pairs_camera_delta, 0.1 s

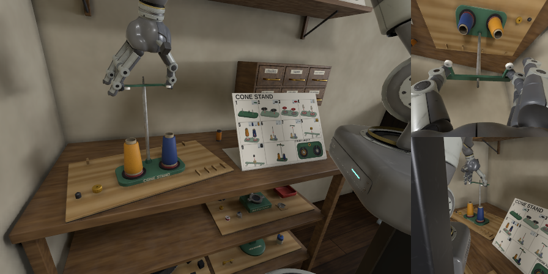R -177 -161 583, -26 74 62, -82 18 -55, 125, tips 0 -77 176, 30 100 175, 0 72 178, -30 100 175. Base. Camera 1170, 5 -92 -38

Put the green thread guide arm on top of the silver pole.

position x=+0 y=+0 z=+0 grip=+3 thumb thumb_x=+0 thumb_y=-3 thumb_z=+0 index index_x=+0 index_y=+0 index_z=+0 middle middle_x=+0 middle_y=+2 middle_z=+0 | base forward=+0 left=+0 turn_left=+0.0
